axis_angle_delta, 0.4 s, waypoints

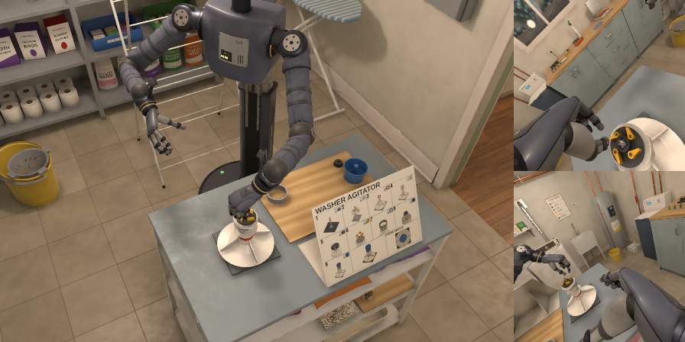R 503 -34 290, -12 88 -47, 99 13 0, 96, tips 15 -12 123, 21 106 124, 4 106 125, -13 107 122, -28 104 102. L 660 298 226, 2 -1 -100, -64 77 -2, 4, tips 15 -33 124, 15 -61 126, 6 -43 74, -10 -40 64, -22 -39 57. Base. Camera 1506 731 1455, -62 -28 -73, -43 90 2

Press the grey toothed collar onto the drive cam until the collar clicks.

right position: 0.0 0.0 0.0; rotation: -0.09 0.13 -0.99 0.5
left position: -0.4 -0.1 0.1; rotation: 0.00 0.01 1.00 4.7; gripper: 0.4; thumb: 0.0 0.0 0.0; index: 0.0 0.0 -0.1; middle: 0.0 0.0 0.1; ring: 0.0 0.0 0.1; little: 0.1 0.0 0.2
base: 0.1 0.0 0.0
